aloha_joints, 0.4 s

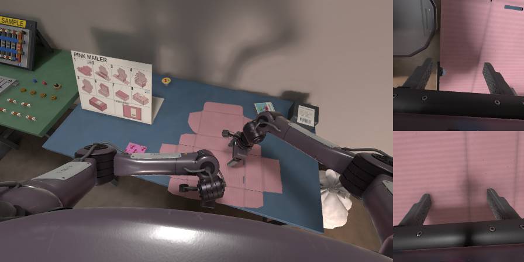R joints 50 29 -78 68 -59 -14 27, 487 -107 797, 1 26 -97, 100 -2 0, 90. L joints 39 15 -87 95 -74 -59 68, 297 -18 819, 18 -1 -98, 98 -2 18, 80. Torso joints 845. Base. Head 7 57. Camera 120 8 1543, 54 7 -84, 12 -99 0
[0.685, 0.263, -1.523, 1.659, -1.300, -1.028, 1.192, 0.73, 0.871, 0.506, -1.363, 1.179, -1.026, -0.253, 0.478, 0.82, 0.845, 0.000, 0.000, 0.000, 0.122, 1.000]

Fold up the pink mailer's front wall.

[0.689, 0.261, -1.518, 1.655, -1.306, -1.024, 1.192, 0.73, 0.859, 0.496, -1.373, 1.155, -1.002, -0.251, 0.460, 0.82, 0.844, 0.000, 0.000, 0.000, 0.124, 1.000]
